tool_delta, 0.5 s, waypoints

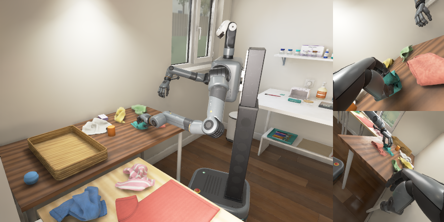R -3 537 1791, 0 100 -1, -56 -1 -83, 40, tips 17 18 124, 26 76 124, 6 75 125, -15 75 121. L -144 608 1311, -34 83 44, 51 55 -66, 18, tips 18 -35 120, 25 -67 123, 6 -72 123, -15 -72 121. Base. Camera 1378, 1 36 93, 100 -2 0

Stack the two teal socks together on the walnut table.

R500500500500500501500t500500500i500500500m500500500r500500500 L500498503508500500482t501491499i500508500m500509499r500510500 B500500500
